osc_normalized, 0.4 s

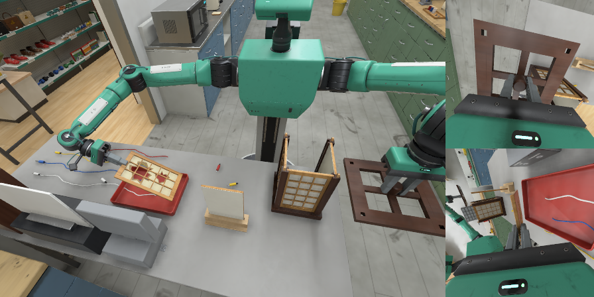R 524 -570 189, -1 85 -53, 5 -53 -85, 6. L 593 301 343, 1 0 -100, 0 -100 0, 27. Base. Camera 949 -17 819, -65 -20 -73, -21 97 -8

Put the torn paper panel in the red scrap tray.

[-0.008, -0.118, -0.113, 0.045, 0.037, -0.066, 1.00, 0.000, 0.000, 0.000, 0.000, 0.000, 0.000, 1.00, 0.000, 0.000, 0.000]
